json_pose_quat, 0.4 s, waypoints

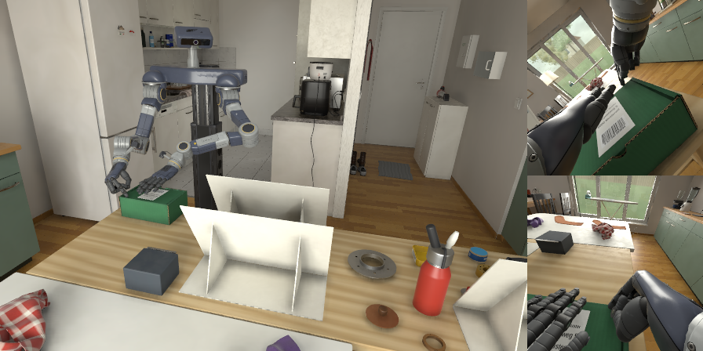R 671 -26 102, 14 49 -86, 97 -25 1, 0, tips 21 44 80, 17 46 124, 6 43 74, -10 40 66, -22 39 60. L 585 61 73, 32 -9 -94, -91 24 -33, 29, tips 56 -104 74, 26 -143 97, 4 -153 102, -17 -145 98, -40 -123 85. Base. Camera 1748 798 687, -91 -21 -36, -24 97 3
{"right": {"position": [0.671, -0.026, 0.102], "rotation": [0.156, -0.763, -0.590, -0.213], "gripper": 0.000, "thumb": [0.021, 0.044, 0.080], "index": [0.017, 0.046, 0.124], "middle": [0.006, 0.043, 0.074], "ring": [-0.010, 0.040, 0.066], "little": [-0.022, 0.039, 0.060]}, "left": {"position": [0.585, 0.061, 0.073], "rotation": [0.099, -0.603, 0.781, -0.133], "gripper": 0.029, "thumb": [0.056, -0.104, 0.074], "index": [0.026, -0.143, 0.097], "middle": [0.004, -0.153, 0.102], "ring": [-0.017, -0.145, 0.098], "little": [-0.040, -0.123, 0.085]}, "base": [0.000, 0.000, 0.000]}

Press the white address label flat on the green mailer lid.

{"right": {"position": [0.669, -0.025, 0.092], "rotation": [0.160, -0.764, -0.590, -0.205], "index": [0.016, 0.056, 0.127], "middle": [0.006, 0.043, 0.075]}, "left": {"position": [0.588, 0.061, 0.040], "rotation": [0.100, -0.603, 0.780, -0.133], "middle": [0.005, -0.154, 0.102]}}
